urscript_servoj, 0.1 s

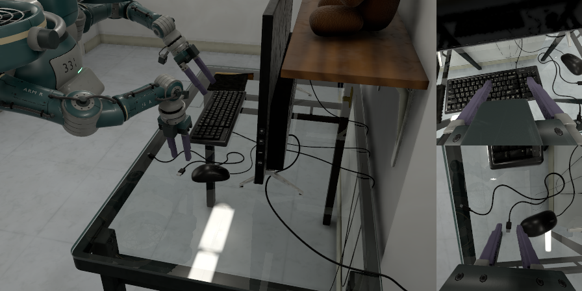R joints 68 -6 -74 57 66 -81 158, 381 72 60, 3 19 -98, 99 -16 0, 32. L joints 67 90 -77 119 64 -48 35, 388 348 152, 62 -4 -79, -6 -100 0, 80. Torso joints 502. Camera 720 -861 713, -20 82 -53, 97 24 -1
servoj([1.1789, -0.1016, -1.2930, 0.9882, 1.1494, -1.4219, 2.7550]) # right
rq_move(152) # right
servoj([1.1659, 1.5777, -1.3455, 2.0720, 1.1208, -0.8298, 0.6133]) # left
rq_move(0) # left
set_torso([0.502])

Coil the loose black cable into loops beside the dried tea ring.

servoj([1.1880, -0.0988, -1.2927, 0.9979, 1.1559, -1.4299, 2.7618]) # right
servoj([1.1927, 1.5803, -1.3554, 2.0753, 1.1337, -0.8435, 0.6059]) # left
set_torso([0.477])
